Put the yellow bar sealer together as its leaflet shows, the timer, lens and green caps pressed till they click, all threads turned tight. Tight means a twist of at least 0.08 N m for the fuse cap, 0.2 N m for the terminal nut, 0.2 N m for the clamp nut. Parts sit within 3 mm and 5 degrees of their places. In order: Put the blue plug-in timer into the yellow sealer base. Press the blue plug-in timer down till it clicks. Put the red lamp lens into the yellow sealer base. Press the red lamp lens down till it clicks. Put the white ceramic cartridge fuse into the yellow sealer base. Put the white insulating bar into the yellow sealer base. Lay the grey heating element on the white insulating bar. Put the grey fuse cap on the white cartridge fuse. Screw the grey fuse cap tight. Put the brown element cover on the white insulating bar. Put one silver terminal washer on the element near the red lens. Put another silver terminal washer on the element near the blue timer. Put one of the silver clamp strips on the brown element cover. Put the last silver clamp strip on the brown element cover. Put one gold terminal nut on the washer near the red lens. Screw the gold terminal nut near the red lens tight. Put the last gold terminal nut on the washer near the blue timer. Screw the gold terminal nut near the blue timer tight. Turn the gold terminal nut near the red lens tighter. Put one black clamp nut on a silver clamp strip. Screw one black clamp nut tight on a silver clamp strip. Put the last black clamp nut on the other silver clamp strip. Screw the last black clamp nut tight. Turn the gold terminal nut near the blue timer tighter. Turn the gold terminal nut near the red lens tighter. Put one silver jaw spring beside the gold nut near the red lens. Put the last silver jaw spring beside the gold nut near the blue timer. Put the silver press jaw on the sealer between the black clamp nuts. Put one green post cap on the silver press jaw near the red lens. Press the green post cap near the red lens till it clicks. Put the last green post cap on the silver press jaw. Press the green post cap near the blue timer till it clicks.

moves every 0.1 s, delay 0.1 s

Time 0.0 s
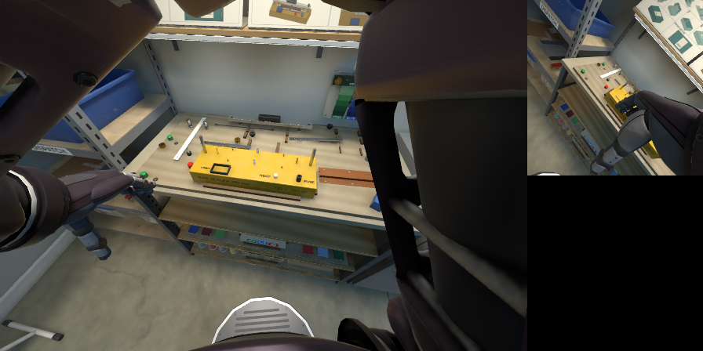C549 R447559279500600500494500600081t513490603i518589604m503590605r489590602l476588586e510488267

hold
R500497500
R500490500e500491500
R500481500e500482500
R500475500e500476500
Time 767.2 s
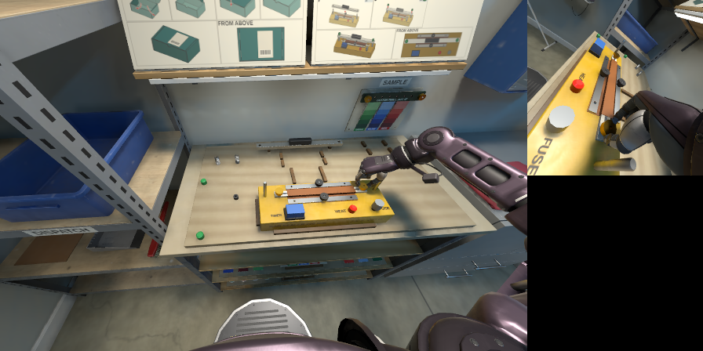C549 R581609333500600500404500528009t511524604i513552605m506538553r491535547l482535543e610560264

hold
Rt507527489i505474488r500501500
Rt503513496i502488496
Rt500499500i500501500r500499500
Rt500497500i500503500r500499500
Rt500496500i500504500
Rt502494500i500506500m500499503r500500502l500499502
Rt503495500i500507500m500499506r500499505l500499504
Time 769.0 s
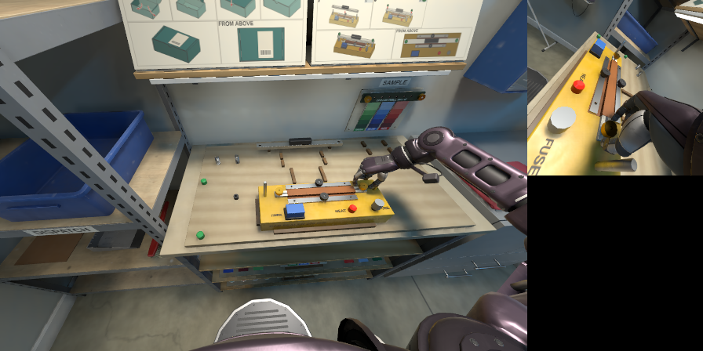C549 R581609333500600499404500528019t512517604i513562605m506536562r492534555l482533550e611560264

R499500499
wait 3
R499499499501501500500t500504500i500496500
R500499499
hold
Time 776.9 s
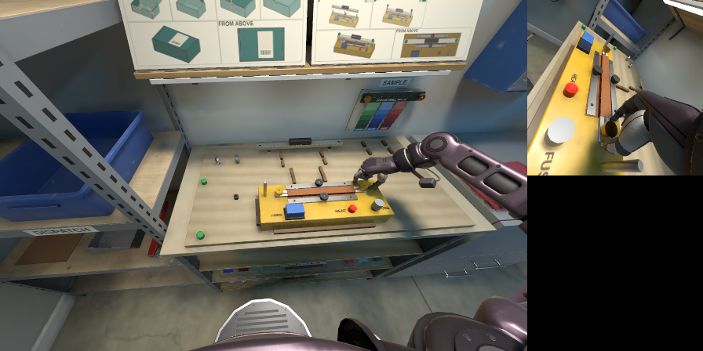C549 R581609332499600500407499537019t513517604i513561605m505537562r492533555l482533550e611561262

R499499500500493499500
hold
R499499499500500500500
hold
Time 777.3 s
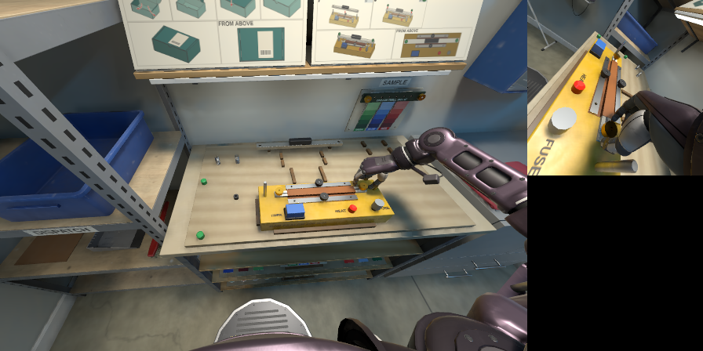C549 R581609332500600501404500528019t513517604i513561605m505537562r492533555l482533550e611561263

hold
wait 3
R500500500
hold
hold
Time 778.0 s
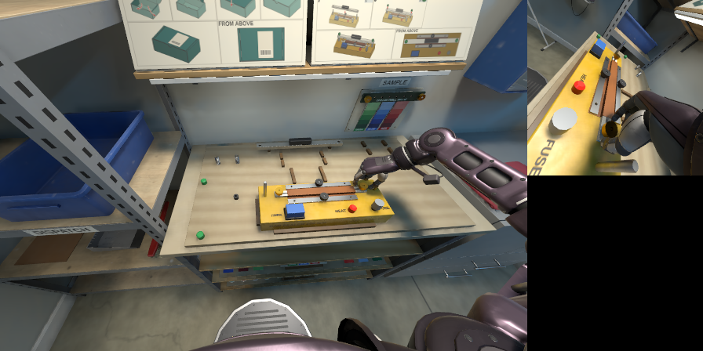C549 R581609332500600500404500528019t513517604i513561605m505537562r492533555l482533550e611561263

hold
Rt500505500i500495500
R498500499
Ri500494500
Rt500499500i500494500
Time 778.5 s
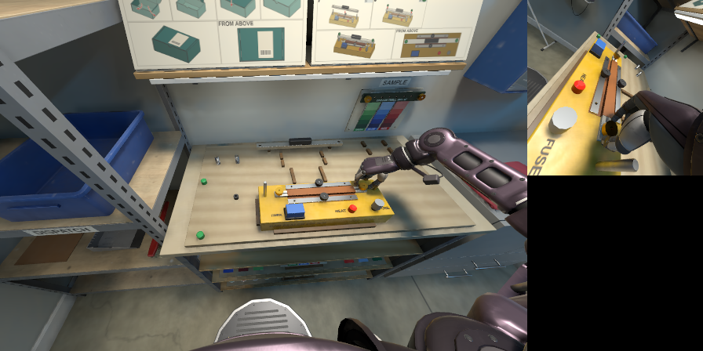C549 R581609332500600500404500528014t512521605i513557606m505537562r492533555l482533550e611561263

Rt500499500i500494500
Rt501507498i501493498
Rt502521494i503482493m500500498r500500498l501500498
Rt504532488i505473487m500500497
Rt503532486i505471485r500500497
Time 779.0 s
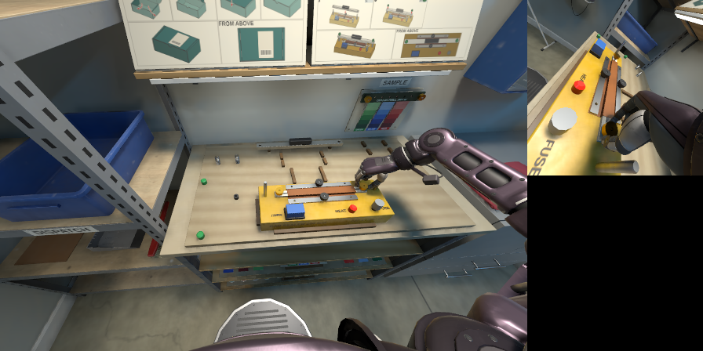C549 R581609332500600500404500528011t513522604i513554605m505537561r492533554l482533549e611561263

Rt502529489i504473488m500500497l501500498
Rt501524491i504477490r500500498
R498499499499503500500t501528489i505473487m500500497r500500498l500500498
R499499499499508500500t501531486i504470484r500500498l500500498
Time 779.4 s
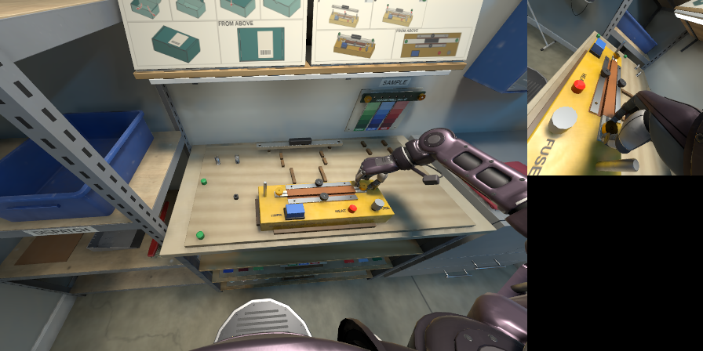C549 R581609332500600500404500529010t514523604i516554605m505537558r492533552l483533547e611561263

R499499500500512500500t503531486i502472485m500500497r500500498l500500498
R499499502501514499500r499500498l500500498
R500499502501515499500i504472486m500500498r499501498
R500499503500515500500
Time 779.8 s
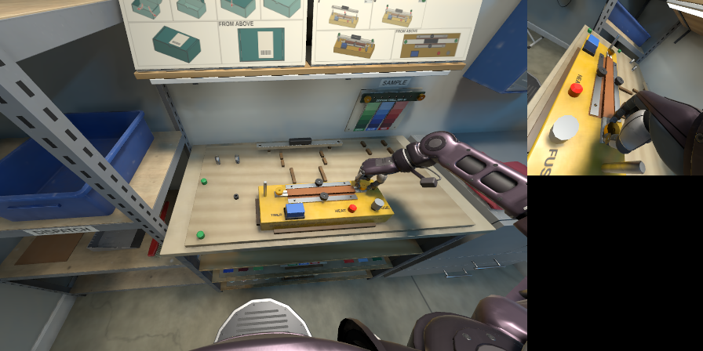C549 R580609332500600500410500543008t512524604i515552605m505537555r492533549l482533545e613560260

R500499503500515500500t506530486m500501498r500501499l500501499
R501499504501514500500
R501499504501515500500
R501499504501515500500
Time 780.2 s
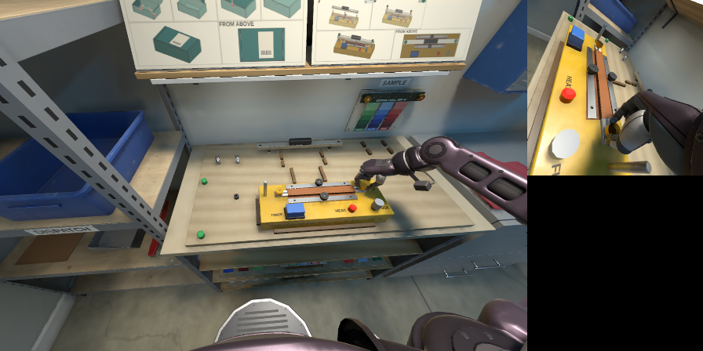C549 R580609332500600499419500559008t510524604i514552605m505538553r492534548l482534544e614558256

R500501502500496500500t509531486r500501499l500501499
Ri504474487
R500500503
hold
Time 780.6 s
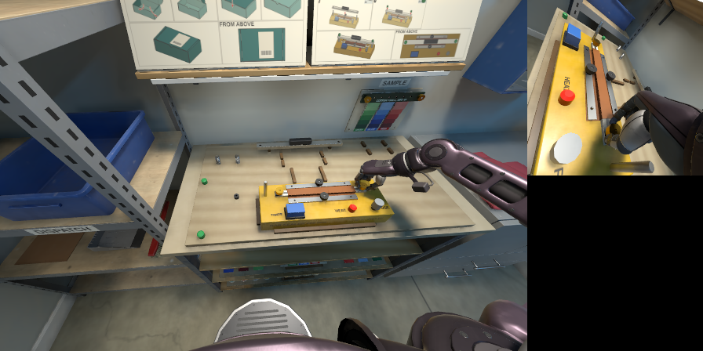C549 R580610331500600499419500558008t510524604i514551604m505538553r492535547l482535543e614559257

hold
Rt509531486i504475488r500501499
R499500501500500500500
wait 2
Rt498516492i505476487
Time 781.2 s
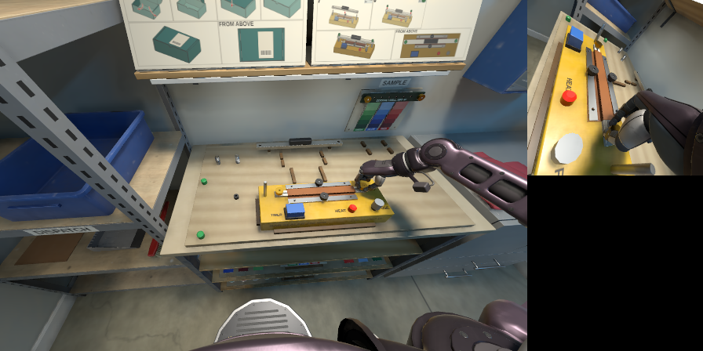C549 R579610331499600499418500557000t519542598i514544603m505538553r492536547l482535543e614559257

hold
hold
Rt498514492i505477486
hold
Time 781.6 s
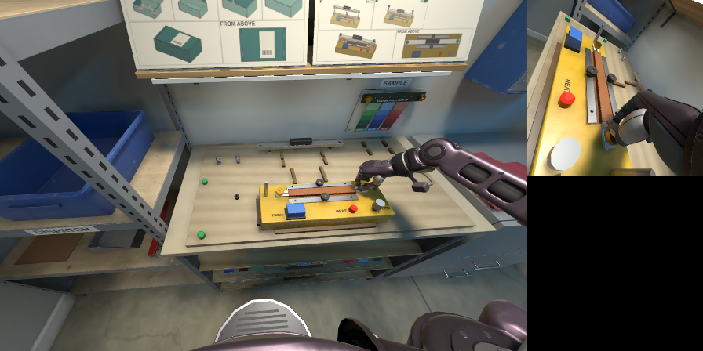C549 R579610331499600499418500557000t520542599i514544603m505538553r492536547l482535543e614559256

Rt497509494i503482490m500500501r499500501l500500501
Rt495494500i500497498m500499504r500500503l500500502
Rt494478504i498515503m500499508r500498507l501498506
Rt494473504i497520503m500499505r500499505l500499504
Rt493473504i497521503m500500503
Rt491475504i498511501m500500502r500500502l500500501
